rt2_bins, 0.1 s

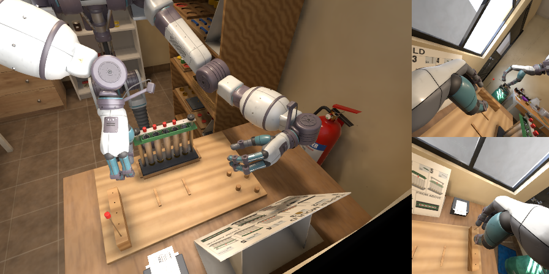R 708 -41 294, 1 1 -100, 92 -38 0, 24, tips 21 36 153, 34 80 155, 9 80 155. L 771 276 275, -52 -78 -35, -80 59 -13, 42, tips 22 -27 153, 30 -89 155, 6 -89 154. Base. Camera 1145 -17 807, -63 32 -71, 41 91 4

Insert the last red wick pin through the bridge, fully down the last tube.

0 139 115 123 129 127 114 203 128 128 128 128 128 128 128 128 128 128 128 128 128 128 128 164 128 128 128 128 128 128 128 128 128 128 128 128
